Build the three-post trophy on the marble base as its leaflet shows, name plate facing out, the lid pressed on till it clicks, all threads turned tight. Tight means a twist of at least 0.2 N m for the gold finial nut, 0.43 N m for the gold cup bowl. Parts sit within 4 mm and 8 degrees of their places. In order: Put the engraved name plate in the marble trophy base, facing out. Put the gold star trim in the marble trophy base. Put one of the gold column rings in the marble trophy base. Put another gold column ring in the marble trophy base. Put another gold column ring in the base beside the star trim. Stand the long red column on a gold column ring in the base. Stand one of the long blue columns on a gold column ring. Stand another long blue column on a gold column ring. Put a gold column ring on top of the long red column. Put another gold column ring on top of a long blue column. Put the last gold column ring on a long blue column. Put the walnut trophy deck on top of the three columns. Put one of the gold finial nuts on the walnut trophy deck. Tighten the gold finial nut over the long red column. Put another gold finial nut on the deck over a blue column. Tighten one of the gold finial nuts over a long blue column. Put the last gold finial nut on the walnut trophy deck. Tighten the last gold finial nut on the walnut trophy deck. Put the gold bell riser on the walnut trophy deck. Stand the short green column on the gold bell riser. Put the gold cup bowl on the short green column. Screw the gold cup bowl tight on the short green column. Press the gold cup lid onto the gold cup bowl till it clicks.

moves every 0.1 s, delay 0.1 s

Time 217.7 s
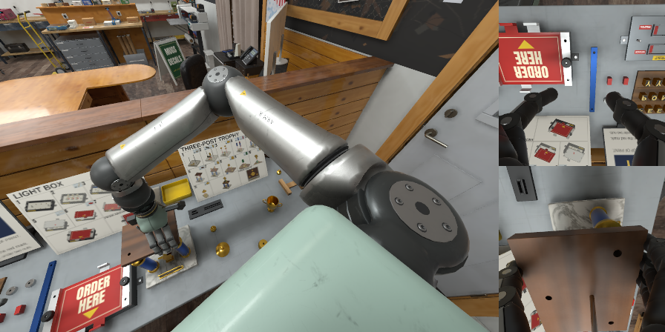C549 R427643306496600500542502409126t500422644i523569646m500569647r477569646e489540339 L331630242500600500406500466055t500537644i523398629m500464647r477397629e368537181

hold
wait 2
R501499499
R501500497500499500500
R501501497
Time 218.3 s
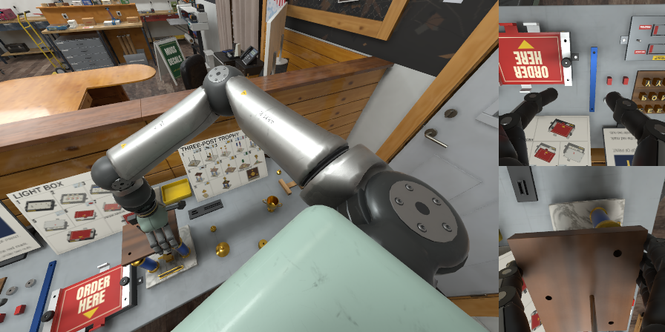C549 R428643307496600500542502409126t500422644i523569646m500569647r477569646e489540339 L331630242500600500406500466055t500537644i523398629m500464647r477397629e368537181

R502502499
R502503500
R502504500
R502504500
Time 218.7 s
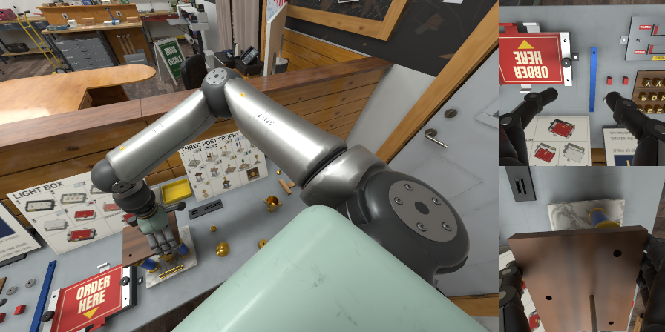C549 R428645306496600500543501410126t500422644i523569646m500569647r477569646e488542338 L331630242500600500406500466055t500537645i523398629m500464647r477397629e368537181

R501503500
R501503499
R501504499
R501504500
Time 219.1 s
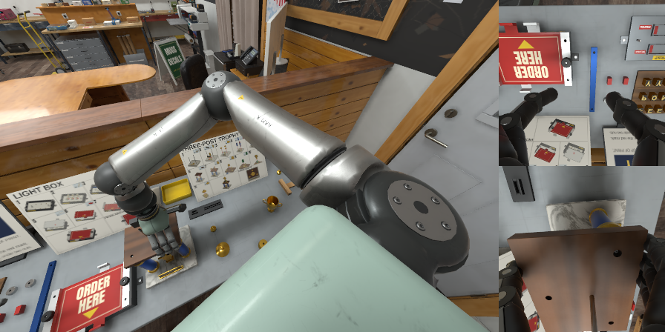C549 R428647306496600500543501410126t500422644i523569646m500569647r477569646e488543338 L331630242500600500406500466055t500537644i523398629m500464647r477397629e368537181

R502503500
R502503499
R502504499
R502504500
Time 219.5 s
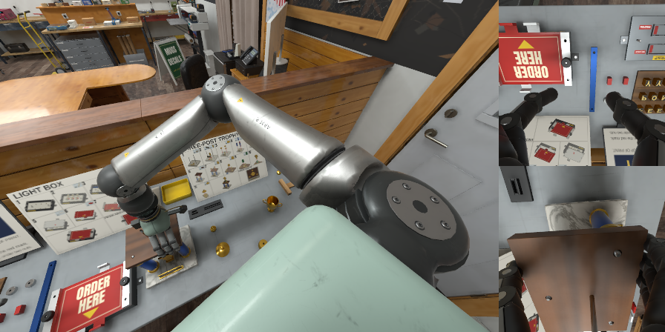C549 R428649306496600500543501410126t500422644i523569646m500569647r477569646e487544338 L331630242500600500406500466055t500537644i523398629m500464647r477397629e368537181

R502503500
R502503500
R501504500t500530508i500483504m500485504r500480504
R501503500
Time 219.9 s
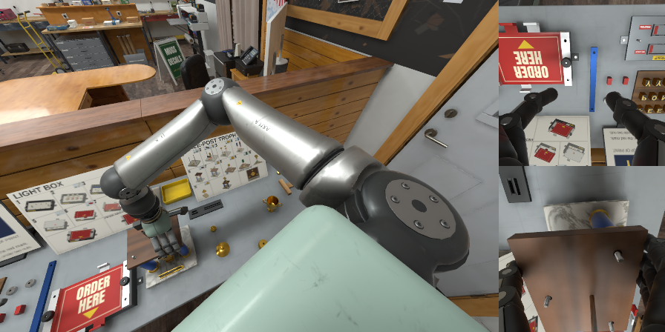C549 R428651306496600500543501410126t500422644i523569646m500569646r477569646e487546338 L331630242500600500406500466055t500537645i523398629m500464647r477397629e368537181

R502498500
hold
hold
hold
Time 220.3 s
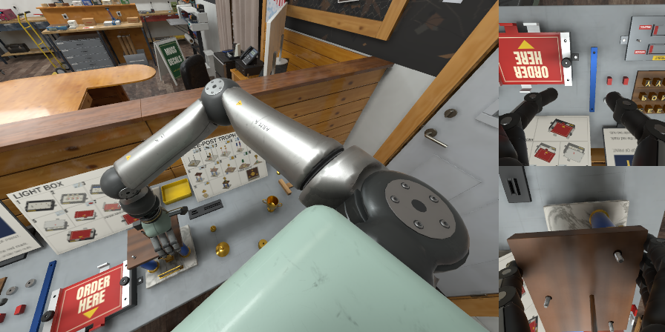C549 R427651306496600500543501410126t500422644i523569646m500569647r477569646e487546338 L331630242500600500406500466055t500537644i523398629m500464647r477397629e368537182

hold
hold
R502500500t500522507i500487503m500489503r500485503
Rt500507503i500496501m500496501r500495501
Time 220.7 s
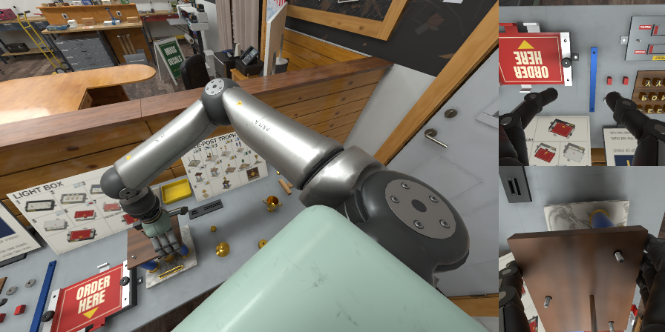C549 R428651306496600500543502410126t500422644i523569646m500570647r477569646e487546338 L331630242500600500406500466055t500537644i523398629m500464647r477397629e368537181

Rt500499500i500501500m500501500r500501500
hold
Ri500501500m500501500r500501500
Rt500501500
Rt500498499i500503501m500503501r500502501
Rt500495497i500509498m500508498r500508499
Rt500491493i500511495m500510495r500512495
Rt500494495m500508495
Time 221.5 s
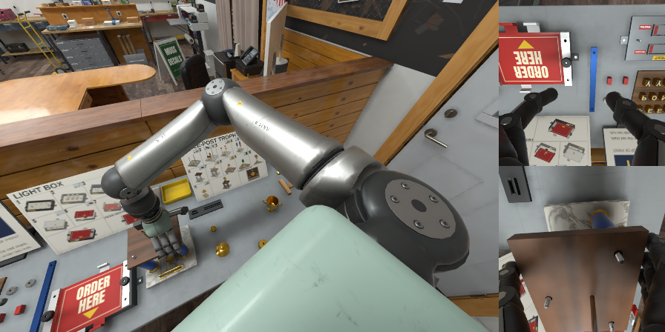C549 R428652306496600500543502410126t500418642i523576646m500576646r477574646e487546338 L331630242500600500406500466055t500537644i523398629m500464647r477397629e368537181

Rt500497497
Rt500501500
Rt500501501
hold
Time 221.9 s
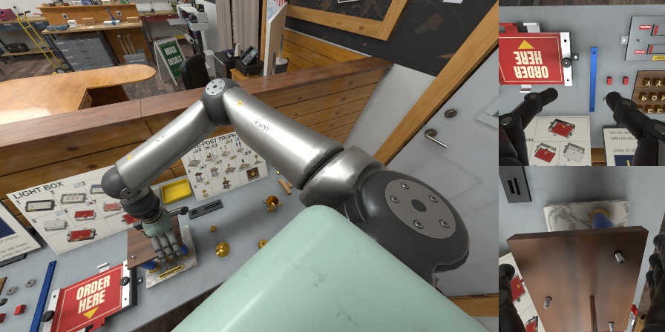C549 R428652306496600500543501410126t500414638i523584641m500583641r477584641e487546338 L331630242500600500406500466055t500537644i523398629m500464647r477397629e368537181

Rt500501501
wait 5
R501497499
R501487499
R503478500
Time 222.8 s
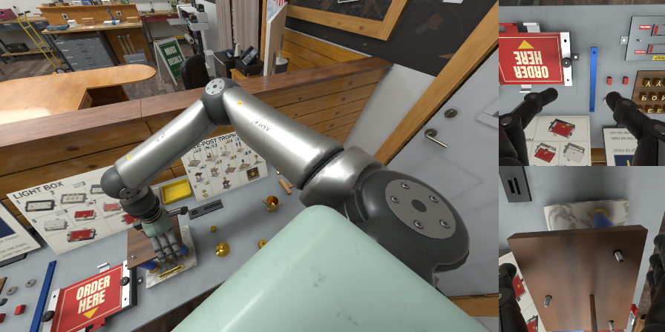C549 R427651306496600500543501410126t500415639i523584641m500583641r477584641e487546338 L331630242500600500406500466055t500537645i523398629m500464647r477397629e368537181

R508480501
R515487501500500499500
R533492505500498499500
R551495508500496499500
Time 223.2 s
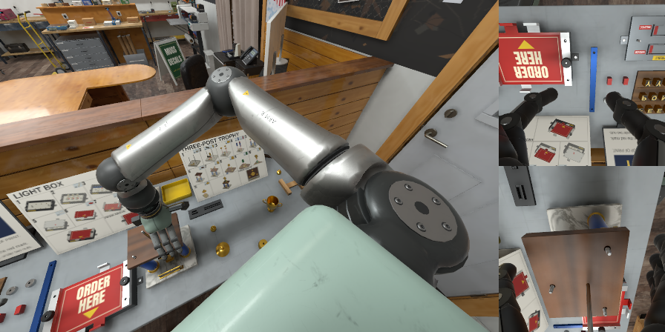C549 R432643306496600500543501410126t500415639i523584641m500583641r477584641e490541340 L331630242500600500406500466055t500537645i523398629m500464647r477397629e368537182

R562497511500495499500e541493524
R566500514500495498500e545494523
R565506517500495498500e548499521
R561510518500495498500e547503517
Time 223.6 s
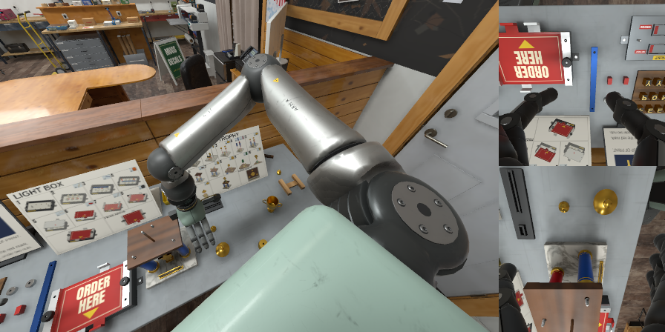C549 R462644313498600500550501414126t500415639i523584641m500583641r477584641e513538353 L331630242500600500406500466055t500537645i523398629m500464647r477397629e367537181

R548512517500496498500
R530511514
R515507508500499499500
R506502502
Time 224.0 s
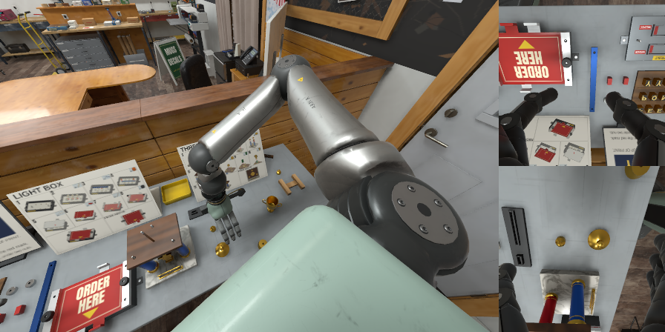C549 R476648318500600500554500416126t500415639i523584641m500583641r477584641e527541357 L331630242500600500406500466055t500537644i523398629m500464647r477397629e367537181

hold
hold
hold
hold
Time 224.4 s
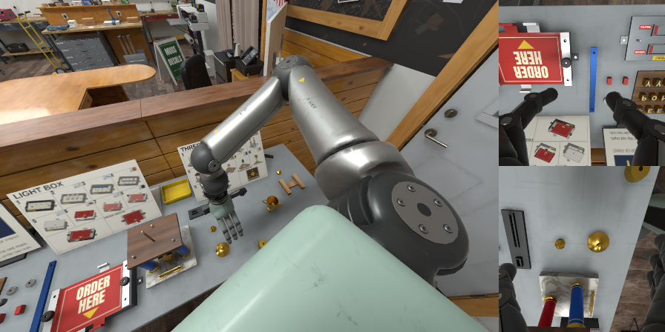C549 R477648318500600500554500416126t500415639i523584641m500583641r477584641e527541357 L331630242500600500406500466055t500537644i523398629m500464647r477397629e368537181

R501500500
R500500500
hold
hold
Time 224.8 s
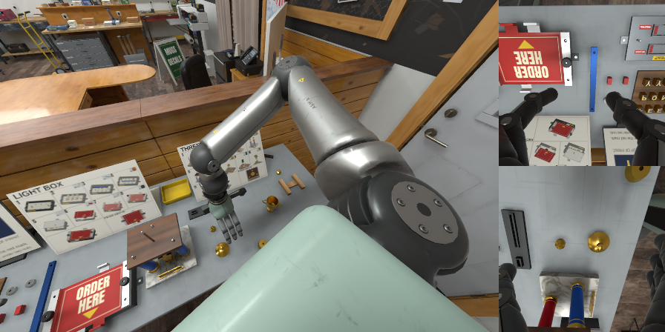C549 R476649318500600500554500416126t500415639i523584641m500583641r477584641e527541357 L331630242500600500406500466055t500537644i523398629m500464647r477397629e367537181

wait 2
Rt500501501i500503499m500499500r500503499
Rt500504503i500509495m500496502r500509495
Rt500507505i500511494m500493504r500511494
Rt500509505i500513492m500492505r500512492
Rt500507504r500509494
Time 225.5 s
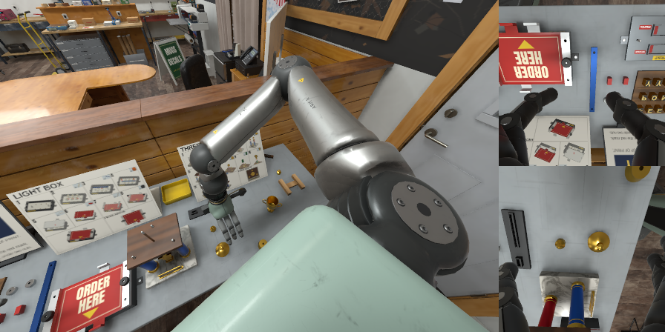C549 R476649318500600500554500416126t500419642i523593636m500579644r477593636e527541357 L331630242500600500406500466055t500537645i523398629m500464647r477397629e367537181

Ri500507495r500506496
Ri500504497r500504497
Rr500503498
R503500500t500502500m500498500
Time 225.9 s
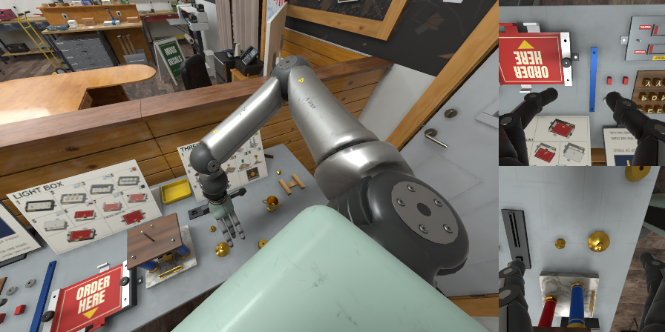C549 R476649318500600500554500416126t500424645i523602630m500575646r477601631e527541357 L331630242500600500406500466055t500537644i523398629m500464647r477397629e367537181

R511505500t500505500m500494500
R522511501t500508500m500491500
R537519502t500510500m500490500
R548525503t500511500m500490500
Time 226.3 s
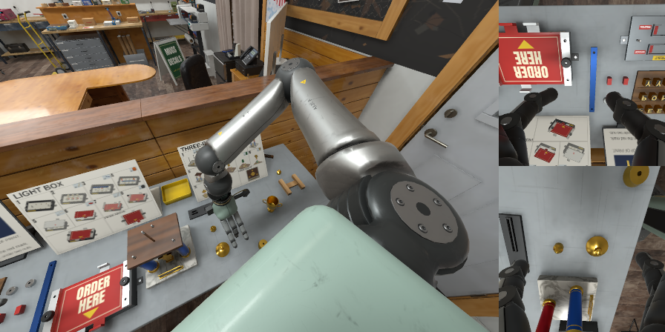C549 R481651319500600500554500416122t500429645i523602630m500568647r477603629e531543358 L331630242501600500406501466055t500537644i523398629m500464647r477397629e368537182

R554528502t500509500m500490500e552530504
R555527502500499501500t500507500m500489500e563537498
R555525502501498500500t500506500m500489500e568533490 Le499500504
R557524501501498500500t500506500m500489500e572526483
